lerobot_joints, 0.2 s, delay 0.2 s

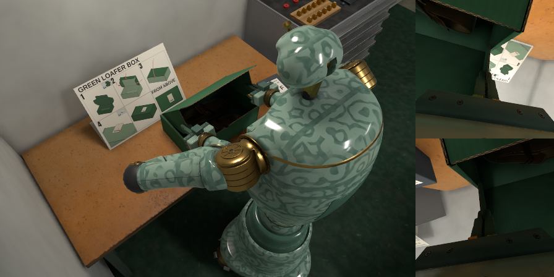R joints 38 46 -83 138 0 -110 122, 421 -164 191, 95 -2 -31, 3 100 2, 2. L joints 68 44 -114 138 18 -126 151, 420 166 189, 95 3 -32, -4 100 -3, 2. Torso joints 336. Base. Camera -212 551 1189, 44 -35 -83, -63 -78 -1
{"right_j1.pos": 38.4, "right_j2.pos": 46.2, "right_j3.pos": -82.7, "right_j4.pos": 138.4, "right_j5.pos": 0.2, "right_j6.pos": -109.6, "right_j7.pos": 121.6, "right_grip.pos": 2, "left_j1.pos": 67.6, "left_j2.pos": 43.5, "left_j3.pos": -113.7, "left_j4.pos": 138.3, "left_j5.pos": 18.2, "left_j6.pos": -126.4, "left_j7.pos": 151.4, "left_grip.pos": 2, "t1.pos": 336.4, "forward.pos": 0.0, "left.pos": 0.0, "turn_left.pos": 0.0}

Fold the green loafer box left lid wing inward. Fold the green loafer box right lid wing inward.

{"right_j1.pos": 37.3, "right_j2.pos": 46.9, "right_j3.pos": -89.2, "right_j4.pos": 133.9, "right_j5.pos": -12.7, "right_j6.pos": -106.2, "right_j7.pos": 124.8, "right_grip.pos": 0, "left_j1.pos": 62.1, "left_j2.pos": 42.7, "left_j3.pos": -116.5, "left_j4.pos": 133.1, "left_j5.pos": 6.1, "left_j6.pos": -125.9, "left_j7.pos": 150.6, "left_grip.pos": 0, "t1.pos": 336.9, "forward.pos": -0.1, "left.pos": 0.0, "turn_left.pos": 0.0}
